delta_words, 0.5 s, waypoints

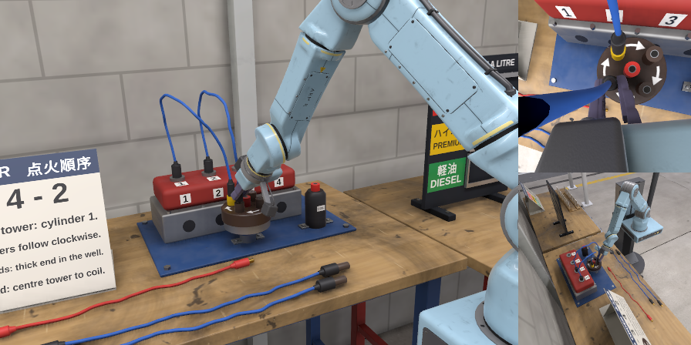R -63 344 964, -47 72 51, 73 -1 69, 16. Base. Camera 489, -1 29 96, 100 4 0

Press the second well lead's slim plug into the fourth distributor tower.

R down 19 tipnear 1 close 16 B500500500
